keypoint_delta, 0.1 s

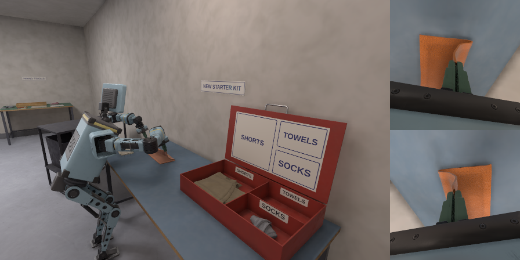R -257 623 1623, 22 94 26, -76 34 -55, 2. L -512 622 1982, 33 94 12, 77 -34 54, 2. Base. Camera 1561, 0 26 97, 100 -1 0

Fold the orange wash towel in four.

R479517485507495506515494511 L479516486507494505515493510
